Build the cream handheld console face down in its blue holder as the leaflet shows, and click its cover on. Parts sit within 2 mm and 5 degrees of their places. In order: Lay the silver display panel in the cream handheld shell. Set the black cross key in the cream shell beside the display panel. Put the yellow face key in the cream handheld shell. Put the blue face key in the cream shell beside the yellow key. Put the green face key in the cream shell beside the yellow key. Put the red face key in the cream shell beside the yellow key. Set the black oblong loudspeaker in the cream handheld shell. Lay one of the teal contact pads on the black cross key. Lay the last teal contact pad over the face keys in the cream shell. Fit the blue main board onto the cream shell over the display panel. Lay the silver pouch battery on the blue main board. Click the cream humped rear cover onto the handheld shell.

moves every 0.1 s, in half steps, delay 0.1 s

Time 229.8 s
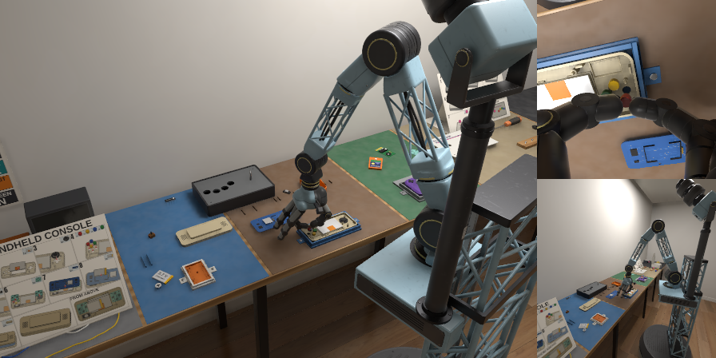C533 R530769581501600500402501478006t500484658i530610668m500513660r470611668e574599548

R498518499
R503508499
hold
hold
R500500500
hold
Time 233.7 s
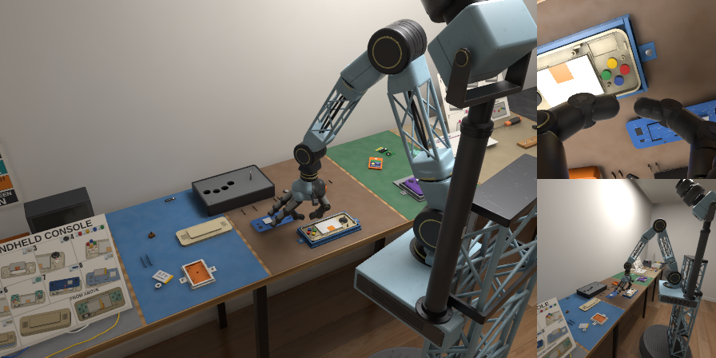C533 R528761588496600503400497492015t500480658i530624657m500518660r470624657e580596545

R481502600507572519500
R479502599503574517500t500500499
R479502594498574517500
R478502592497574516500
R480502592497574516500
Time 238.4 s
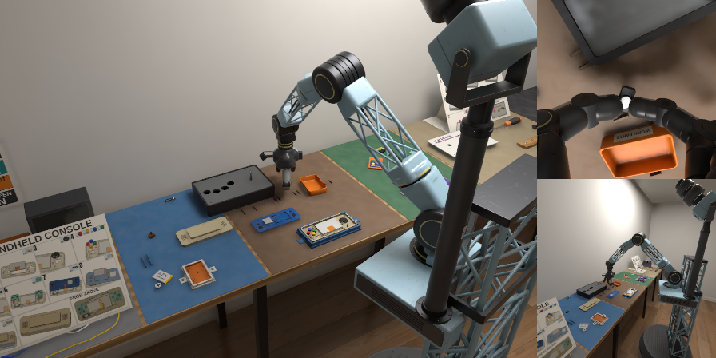C533 R512769652500600501501499600005t500484658i530611667m500512660r470612667e548626572

R514454462512490508500
R521440442520486514500e542422418
R523440429524482518500e546418396
R527450415525478517500e560422398
R533460403523476513500e578426416
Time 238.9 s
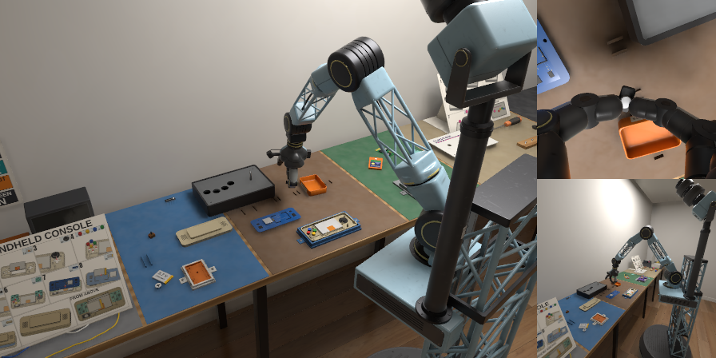C533 R517756637486598517488481598005t500484658i530611667m500512660r470611667e560607552

R536474393515472505500
R537486387506468496500
R536496384498466490500
R537500382494466488500
R537502382490468484500
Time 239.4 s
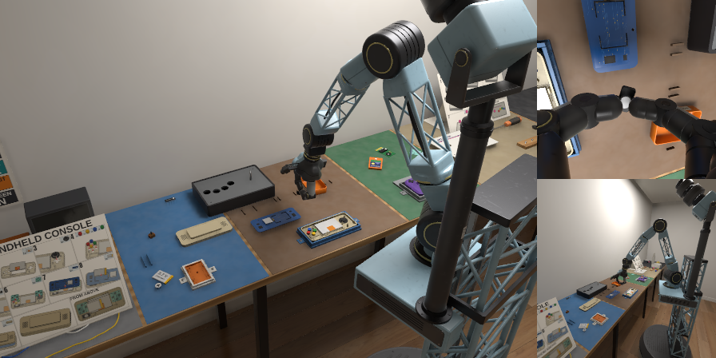C533 R526752611482596520464475590005t500484658i530611667m500512660r470611667e576596539

R536506384484468479500
R533518389481470475500
R532540396482472478500
R527558411486476482500
R519566438488484488500
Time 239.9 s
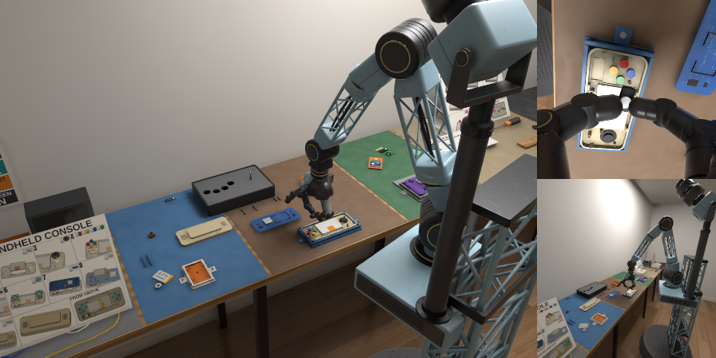C533 R536760580496600504437494577005t500484658i530611667m500512660r470611667e579593530

R510556465491490491500
R504530487
R502508496
hold
hold
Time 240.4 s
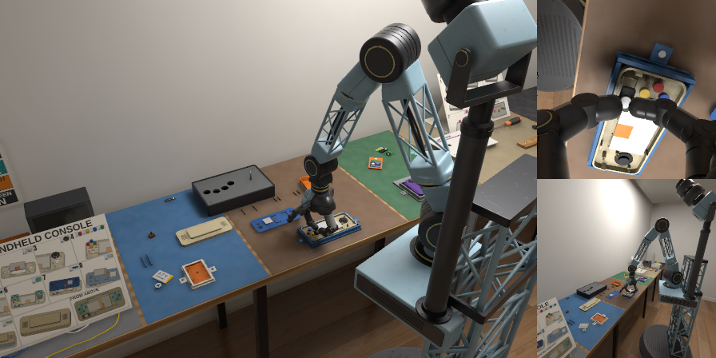C533 R538767575500600500433499574005t500484658i530611667m500512660r470611667e573596533

R499512502498502499500
R499522502497502501500
R498524504
R501516503
R501508498
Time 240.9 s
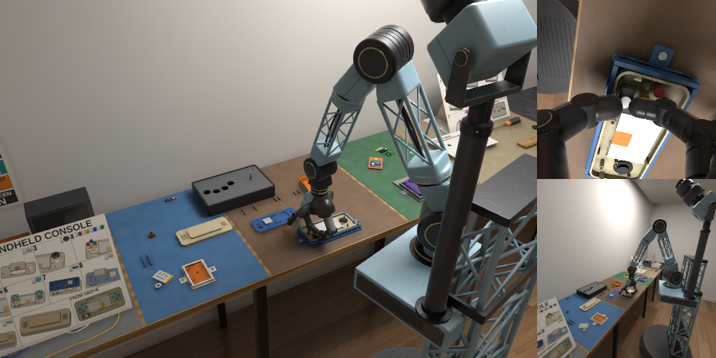C533 R538771576499600499434500575005t500484658i530611667m500512660r470611667e569599537

hold
R500500500
hold
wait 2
R500502500
hold
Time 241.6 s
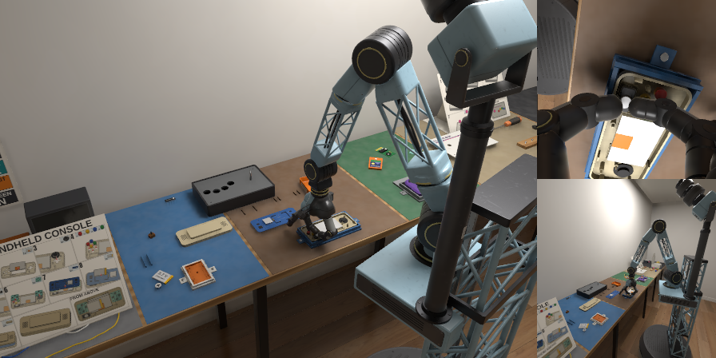C533 R538772576499600499434500575005t500484658i530611667m500512660r470611667e569599538

R500502500
R501502498
hold
hold
R502500501
hold
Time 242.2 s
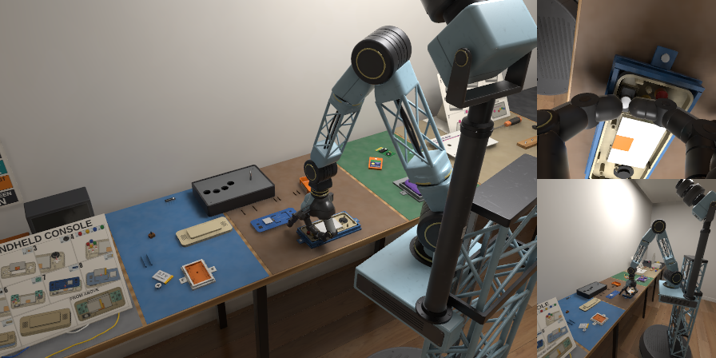C533 R538772575499600499434500575005t500484658i530611667m500512660r470611667e569599538

hold
hold
Rt500501499m500498499
Rm500499500
Rt500499500m500501500
R500496500
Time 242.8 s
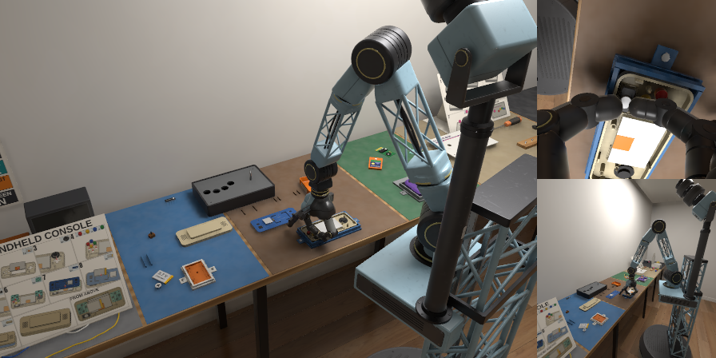C533 R538772576499600499434500575005t500484658i530611667m500512660r470611667e569599538

R500492500
R500482500i500504497m500501500r500504497
R500474500i500509494m500501500r500509494
R500462500i500511492r500510492
R500456500i500509493r500508493
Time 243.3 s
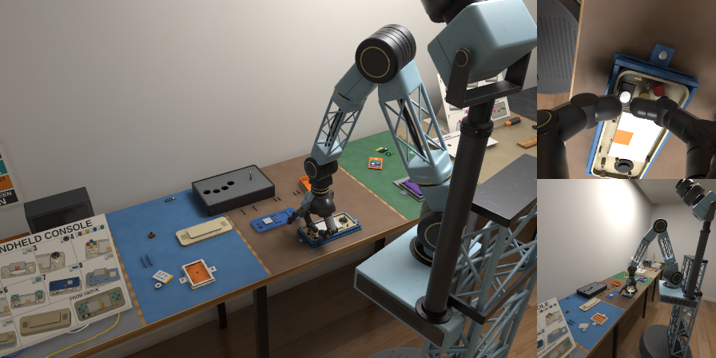C533 R538768575499600499434500575007t500483658i530617663m500514660r470618663e573596534

R500468500r500504496
Ri500503497r500503497
Rr500506495
hold
R503496504500502500500t500499500i500503497m500502500
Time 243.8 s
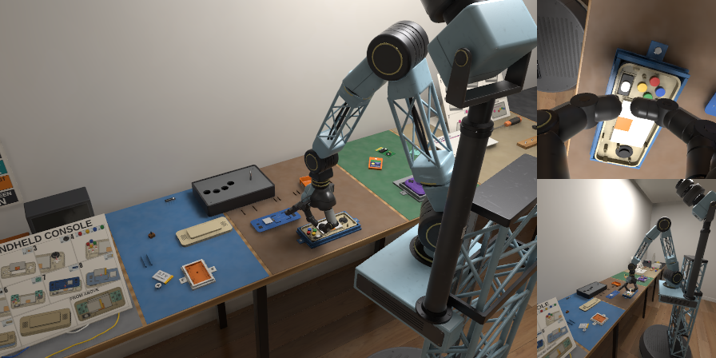C533 R538763576499600499434500575008t500483658i530622659m500514660r470618662e577595532

R512474517500512500500t500495500m500506500
R528452534500524500500t500492500m500509500
R553446556500538500500t500489500m500511500r500501499
R575458576501550498500t500488501m500512501e537490498
R588478589501558498500t500489500m500511500
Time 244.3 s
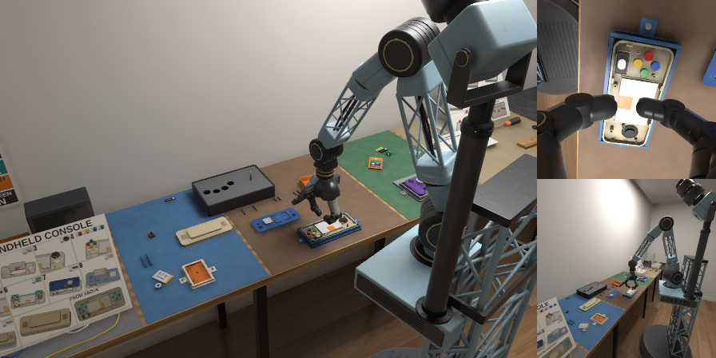C533 R544755582499600499447500585022t500477658i530622660m500522660r470624658e585592530

R595492588501562498500t500492500
R602500589501564498500i500504496m500504500
R603500585501566498500r500502498
R605500582502566496500
R607500578504568497500i500505496
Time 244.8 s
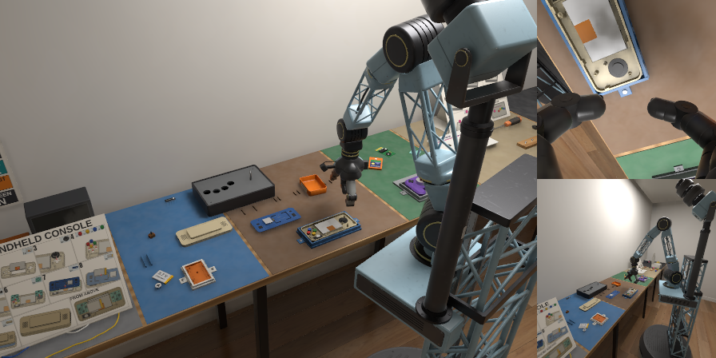C533 R570752607499600499506501600043t500466657i530622660m500532660r470623658e587593539

R608500574507568499500
R614500568511570501500i500503497e497510534
R615500564516570503500e502508532
R615502562518572504500e509508531
R617500556520574505500e516506532
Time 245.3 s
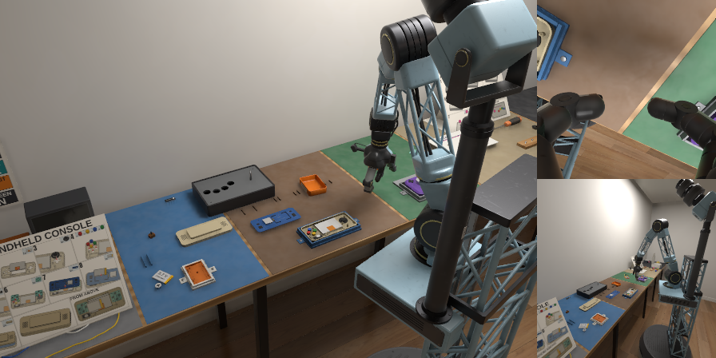C533 R596752624498600506559496581044t500465658i530625657m500532660r470623659e587595547

R619500553522574506500e517506533
R621500549522576506500
R622502546519578507500
R623500544514578509500
R623500539511578510500
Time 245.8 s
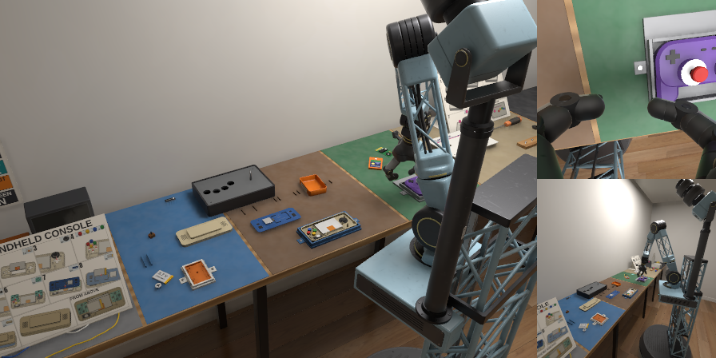C533 R630752640502597523598494517044t500465658i530625656m500532660r470623659e592598560

R620500536510578511500
R621500534510578511500
R620500531510578511500
R619500530507578512500e498548579
R613500528500572513500
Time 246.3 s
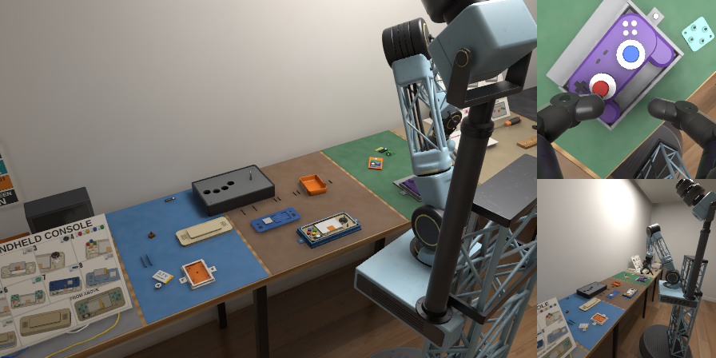C533 R659752649507596526589506454044t500465658i530625656m500532660r470623659e594605575

R609502528494566513500
R593512523486558515500e522570597
R576526517477548516500e551564587
R565538513473540516500e567564581
R552552512478532514500
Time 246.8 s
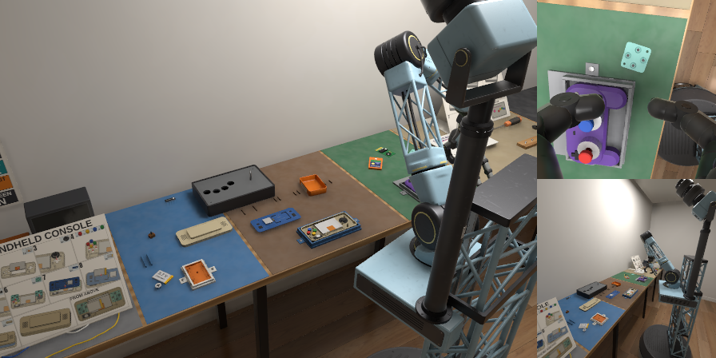C533 R685755655506599512548508413044t500465658i530625656m500532660r470623659e598622599

R536564508488528507500
R519552502495518502500
R507524499
R501502498502500501500
hold
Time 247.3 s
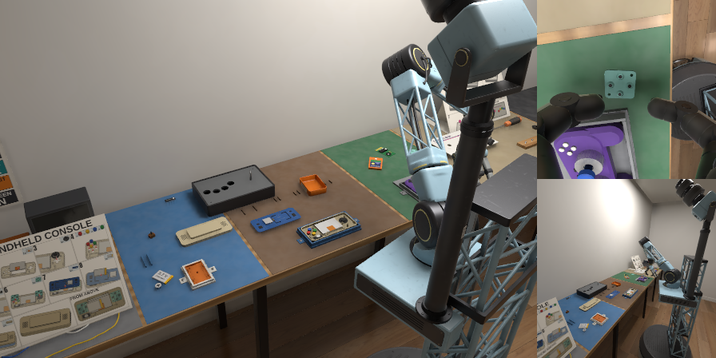C533 R693767657501600499529499404044t500465658i530625656m500532660r470623659e606635613

hold
R497514505
R496536509
R497548510
R498544508
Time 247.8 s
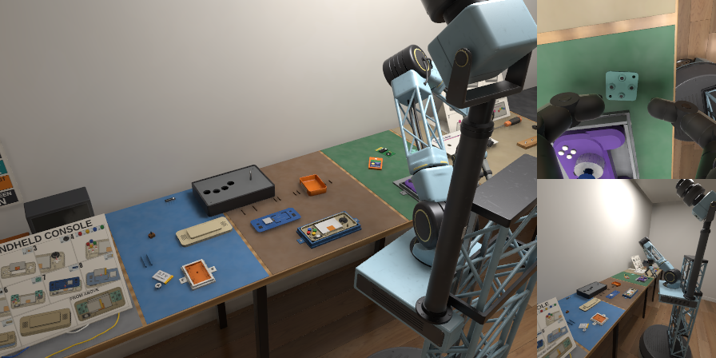C533 R692770658500600500529500404044t500465658i530625656m500532660r470623659e607637614

R498534504502498501500
R497524501
R501512498
hold
hold
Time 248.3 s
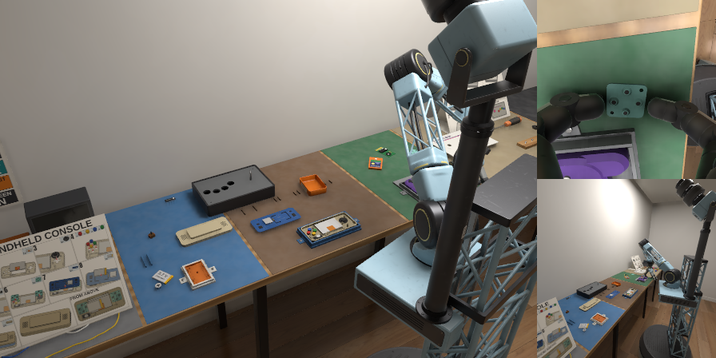C533 R692778659500600500530501405044t500465658i530625656m500532660r470623659e609641617

R500502500t500502500m500499500r500502498
Rt500506500m500496500
Rt500506500m500495500
Rt500505500m500495500
Rt500504500m500495500
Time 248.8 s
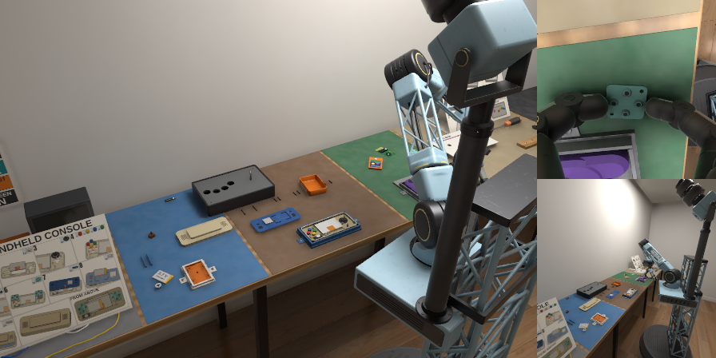C533 R692778659500600501530501405035t500470658i530625656m500528661r470622659e609641617

Rt500498500m500499500
Rt500500499i500497503m500496498r500501499
Rt500501498i500493506m500495497r500497503
R500498500t500503499i500493506m500494498r500494505
R501492498i500492506r500493506
R498484499i500492506m500495499r500493505
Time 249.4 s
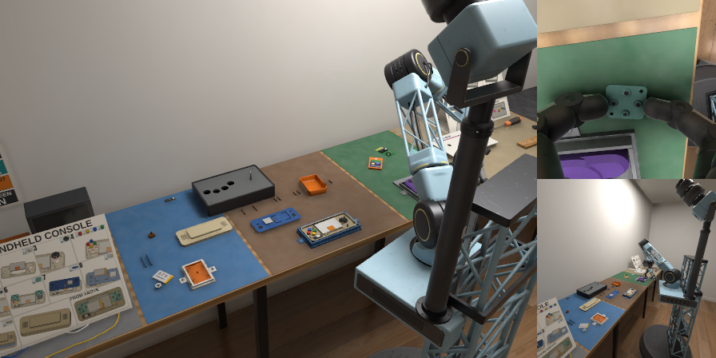C533 R692778659500600501530501405035t500469658i530619662m500527660r470618663e609641617

R498478499i500492506r500495504
R500470500i500492505m500495498r500497502
R503466499i500492505
R500474500i500493504
Ri500492504
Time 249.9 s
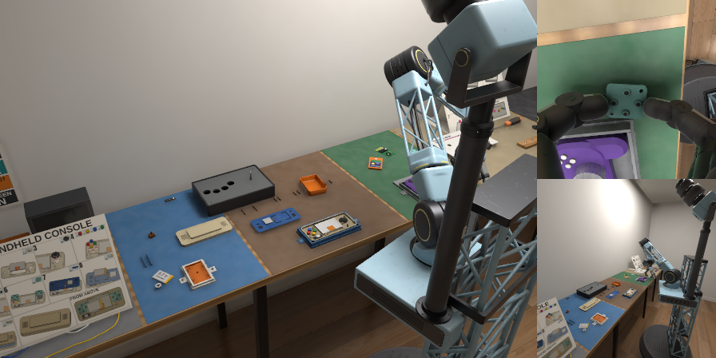C533 R692771659500600501530501405035t500469658i530607670m500527660r470609670e608637614

hold
hold
R500466500
R498434499501498498500
R482416491510490494500e466440446
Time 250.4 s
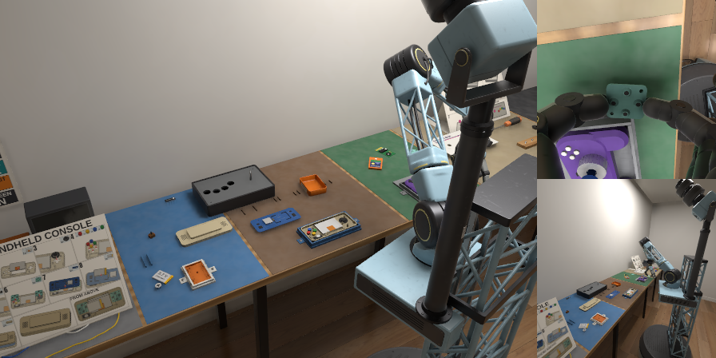C533 R692767659500600501530501405035t500469658i530601673m500527660r470608671e608636613

R464422483519482489500
R443442475522476486500
R425472466524474487500
R411494464522472486500e472424398
R397500460514466489500e471436404
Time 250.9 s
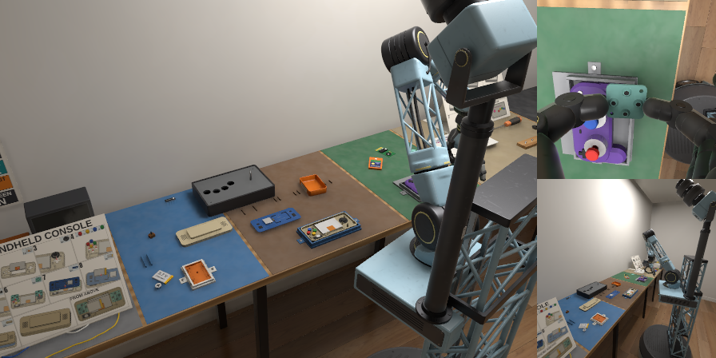C533 R677753652509597522551514415035t500469658i530601673m500527660r470608671e598612587

R386500456504460491500e474446410
R382500454498456495500e478454416
R383500453494454495500e477464423
R382500454489454495500
R382500454486452498500
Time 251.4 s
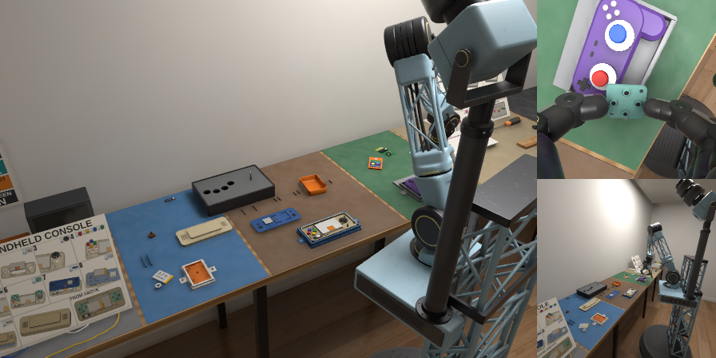C533 R646753640506597524580509441035t500469658i530601673m500527660r470608671e592600565

R382500454480452499500
R382500454475452501500
R382500454475452501500
R383500453476452499500
R385500449480452499500
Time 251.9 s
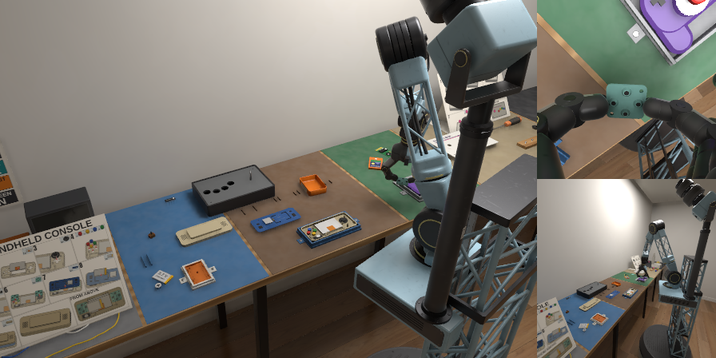C533 R619753628501600509597501476035t500469658i530601673m500527660r470608671e584598554

R383500448487452500500
R385500445493454501500
R386500443497456501500
R384504442499460502500
R386510441499462502500
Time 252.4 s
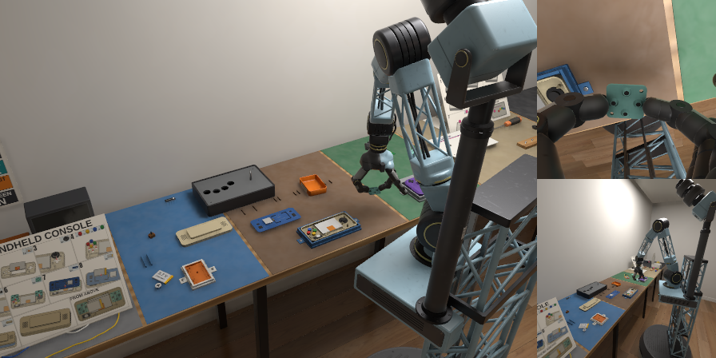C533 R589753613501600501598499518035t500469658i530601673m500527660r470608671e581595541

R393530446499464502500
R404552450499466502500
R430566462499474502500
R457566475499484502500
R481544489499492502500
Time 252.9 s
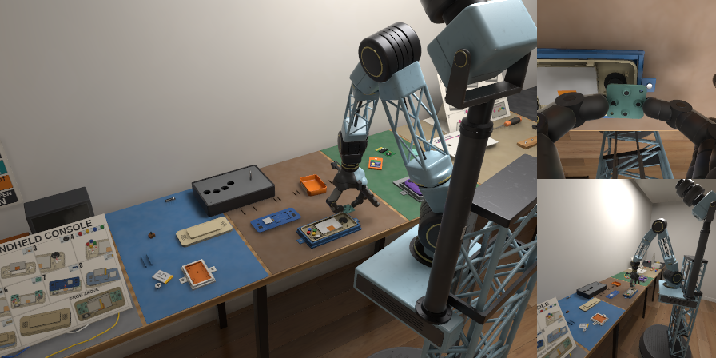C533 R564766599501600501589499546035t500469658i530600673m500527660r470608671e570598538

R495518497
hold
hold
R499512502500502504500
R497522501499502506500
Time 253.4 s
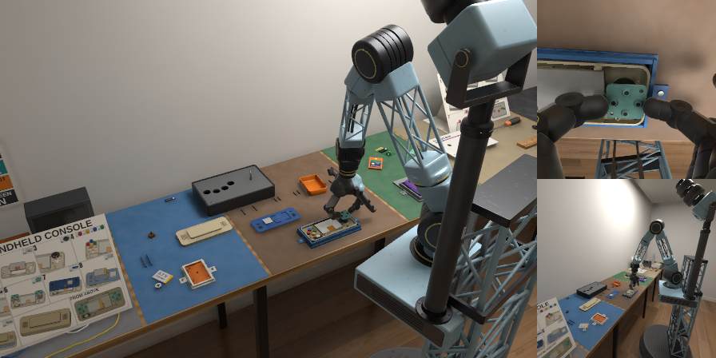C533 R563768599500600501588500547035t500469658i530600673m500527660r470608671e570599540

R499518502
hold
hold
hold
hold
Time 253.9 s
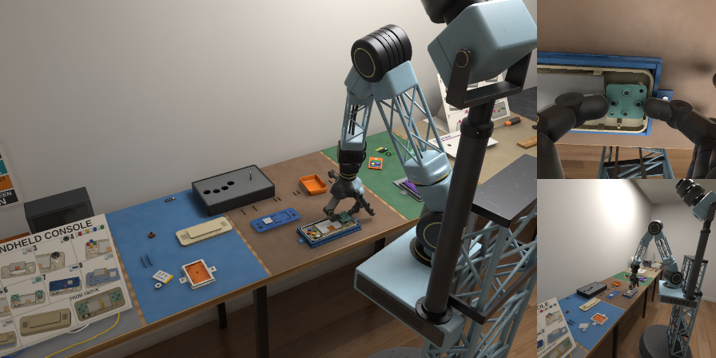C533 R563771599497600501589502546035t500469658i530600673m500527660r470608671e570600544

R501502498
R501504498
R500506500
hold
R502504501
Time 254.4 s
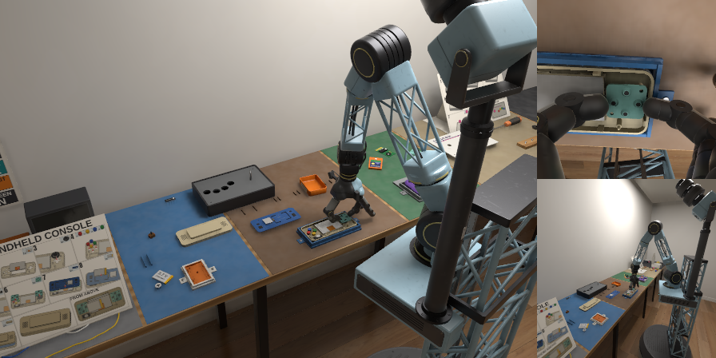C533 R563772599497600501589502546035t500469658i530600673m500527660r470608671e569601545

hold
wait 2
Rt500503499m500496499r500503498
Rt500501500m500499500r500501499
Rt500499500m500501500r500501500
hold
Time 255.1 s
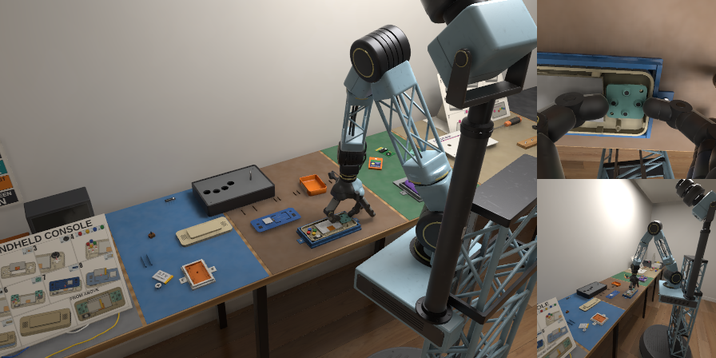C533 R563772599497600501589502546035t500469658i530600673m500527661r470608670e569601546

Rt500498500m500502500r500501499
Rt500497500i500510495m500504500r500508495
Rt500498500i500514492m500503500r500512491
Ri500516490r500513490
Ri500515489r500511491
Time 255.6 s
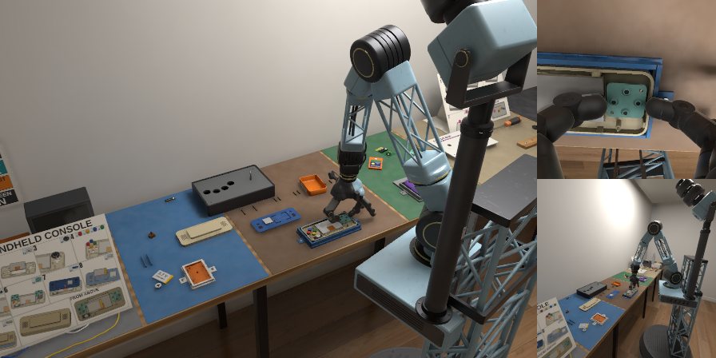C533 R563772599497600501589502546040t500467658i530608669m500530661r470612667e569601546

R500496500
R500490500
R500482500i500503497r500502498
R500474500i500502498
R500462500r500501499
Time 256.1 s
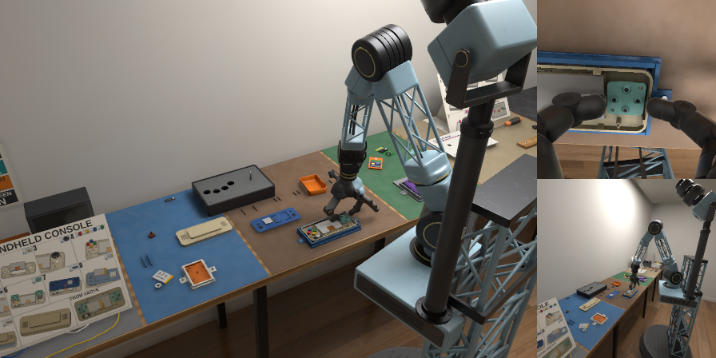C533 R563770599497600501589502546041t500467658i530623659m500531661r470623658e570600544

R500456500r500501499
R500468500i500501499
hold
hold
hold
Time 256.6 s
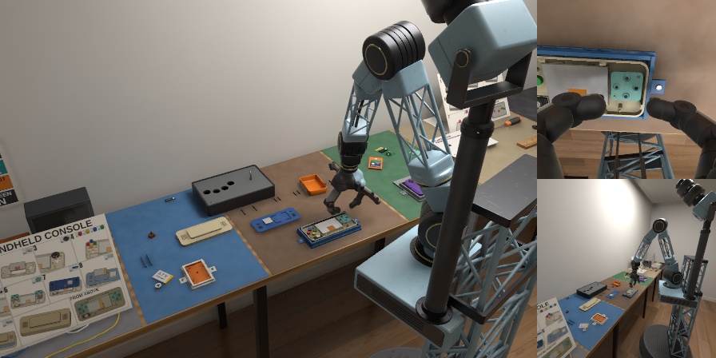C533 R563763599497600501588502547041t500467658i530624657m500531661r470624657e575596537

R511476514500494500500t500499500m500501500
R526454534500486500500
R547448560500476500500e532488502
R562460579501470498500t500499500e523496522
R564478584507470499500
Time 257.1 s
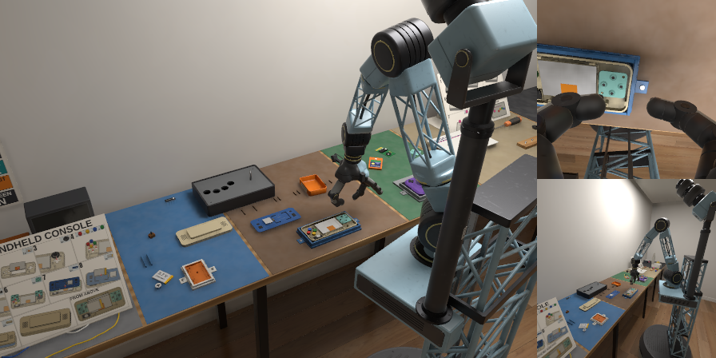C533 R568755606497600501584502555042t500466658i530625657m500532661r470624657e581594537

R565492578513470500500
R561500572517470502500
R556502569519470498500
R555500566521470497500
R553500565521468497500e522502528
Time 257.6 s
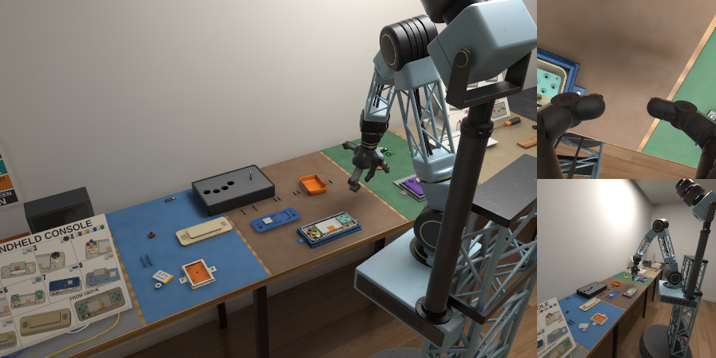C533 R584753627495599511565495576043t500466658i530625657m500532661r470624657e587595546

R557500567519468493500
R556502569516468490500
R558500572514466489500
R564500580511462487500
R568500586510458485500
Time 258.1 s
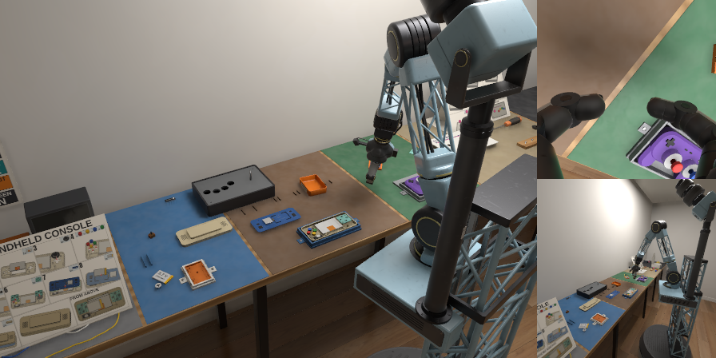C533 R598752645496597525539479590043t500466658i530625657m500532661r470624657e593596556

R570500589509456482500
R574500591510454480500
R574500595510452480500
R576502596510452480500
R578500597508454479500
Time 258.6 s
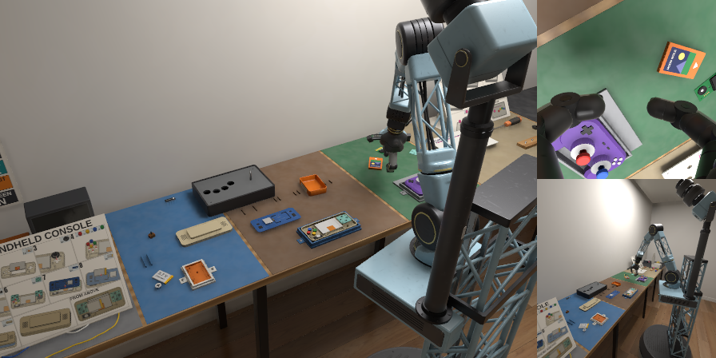C533 R619753672500595532491468594043t500466658i530625657m500532661r470624657e605603575

R576500596509454478500
R575500598509454478500e544534557
R578500597504456478500e543538558
R577500599496458480500e540546564
R573500597488462483500
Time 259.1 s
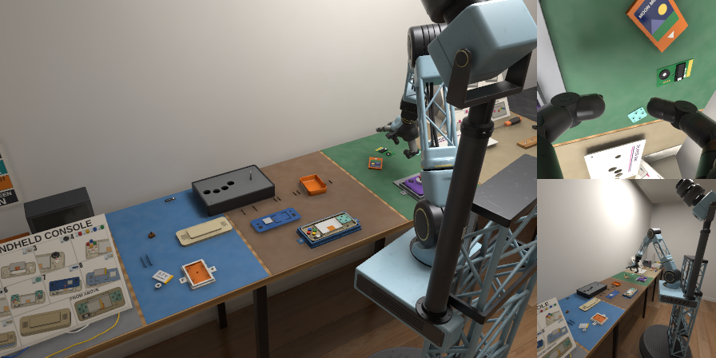C533 R637753695504593537452469582043t500466658i530625657m500532661r470624657e614610588

R565502587480468490500
R558504579474472494500
R549512568472476498500
R541522558473480500500e553584570
R535530548475484501500e568588562
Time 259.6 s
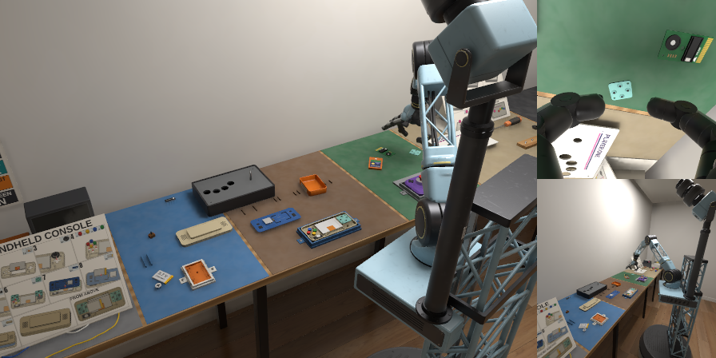C533 R653754717503598520427489568043t500466658i530625657m500532661r470624657e624629608

R536532544475484501500e572596559
R530542539481486502500e556596554
R521556530490488502500e535580543
R512550517495490502500
R504524506
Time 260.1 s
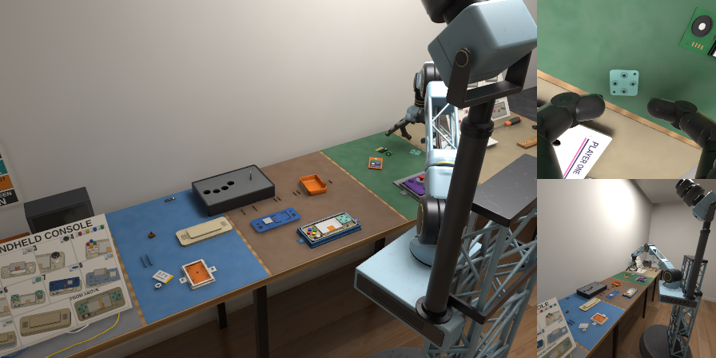C533 R661765728500600500418500557043t500466658i530625657m500532661r470624657e639655624

R500504500
hold
hold
hold
R501520498503502499500
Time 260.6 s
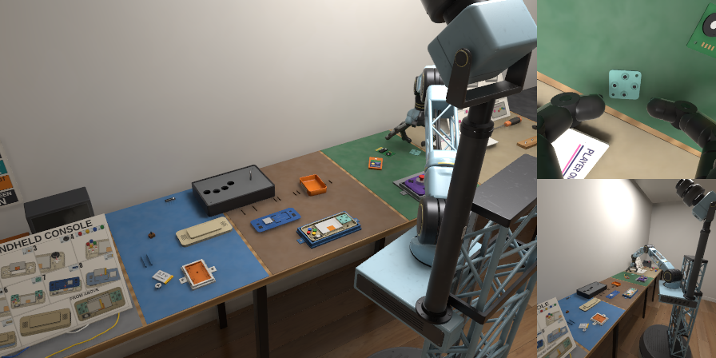C533 R662767728500600500417500556043t500466658i530625657m500532661r470624657e639655624

R501540498
R501548498
R501538498
R499524497
R498518499
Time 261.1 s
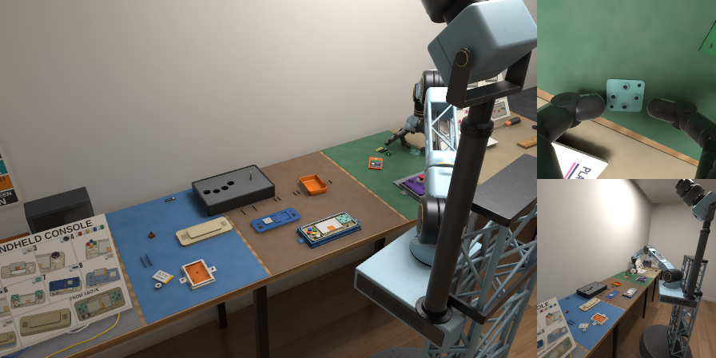C533 R662775728500600500418500557043t500466658i530625657m500532661r470624657e639658625

hold
R500504500
Rm500501500
Rm500501500
Rt500503500m500499500
R500500500t500506500m500496500
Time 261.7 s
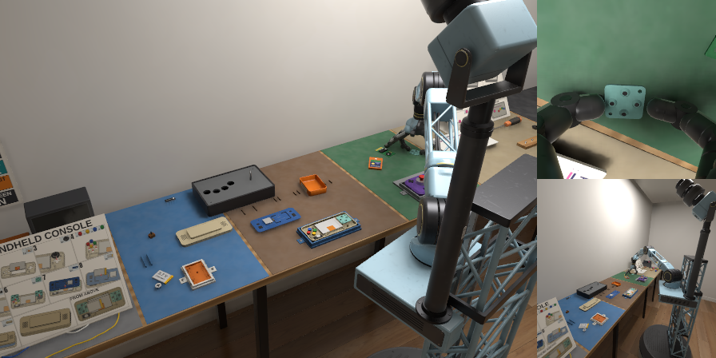C533 R662778728500600501418500557043t500466658i530625657m500532660r470624657e639659626

Rt500506500
Rt500505500m500496500
Rm500496501
Rt500499500m500499500
Rt500500499i500496504m500496499r500496504
Rt500501498i500493506m500495498r500493506
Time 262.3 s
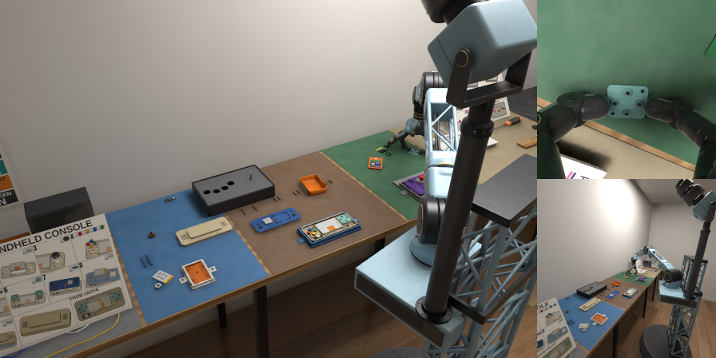C533 R662778728500600501417500557035t500470658i530625657m500528660r470624657e639659626

Rt500503498i500493506m500495498r500493506
R500498500i500492506r500492506
R501494498i500492506r500492506
R501486498i500492506r500492506
R500478500i500492506r500492505
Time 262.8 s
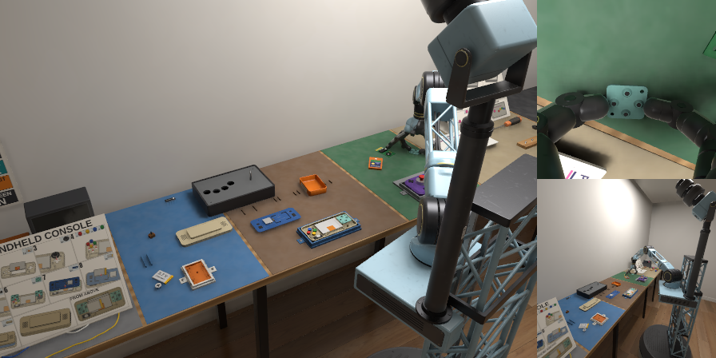C533 R662777728500600501418499557035t500470658i530616664m500528660r470615665e640659626

R500470500i500492505r500492505
R500464500i500492505r500492505
R500474500i500493504r500492505
Ri500493504r500493504
hold
